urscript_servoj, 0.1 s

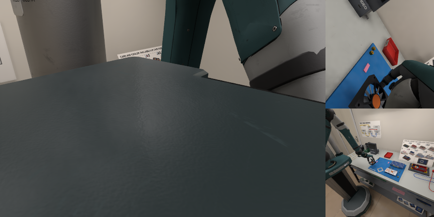R joints -59 30 138 -28 -28, 285 376 84, 30 -4 -95, 15 99 0, 44, tips 15 6 124, 15 86 125, 6 44 63. Torso joints 715. Base. Camera -142 24 478, 72 55 -43, 61 -79 2
servoj([-1.0378, 0.5173, 2.4046, -0.4893, -0.4876])
rq_move(139)
set_thumb([0.015, 0.006, 0.124])
set_index([0.015, 0.086, 0.125])
set_middle([0.006, 0.044, 0.063])
set_torso([0.715])
set_base([0.000, 0.000, 0.0000])

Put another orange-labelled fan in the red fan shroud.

servoj([-1.0816, 0.5282, 2.2953, -0.3914, -0.4919])
rq_move(179)
set_thumb([0.016, 0.018, 0.124])
set_index([0.016, 0.075, 0.125])
set_base([0.000, 0.000, -0.0003])
